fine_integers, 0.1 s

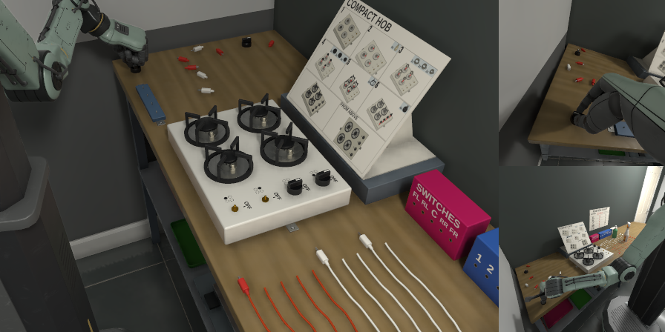R 732 -191 849, 29 -1 -96, -2 -100 0, 0, tips 19 44 148, 23 68 150, 8 52 82, -13 49 73. Base. Camera -621 -313 1559, 76 -12 -64, -15 -99 1
73168,-19141,84869,31029,-270,4667,0,1932,4360,14821,2268,6782,15009,826,5171,8184,-1332,4853,7294,0,0,0

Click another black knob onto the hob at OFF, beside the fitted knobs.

73122,-19186,85369,31031,-267,4677,21,2144,5795,14355,2447,5423,14528,826,5184,7845,-1334,4963,7028,6,1,-1
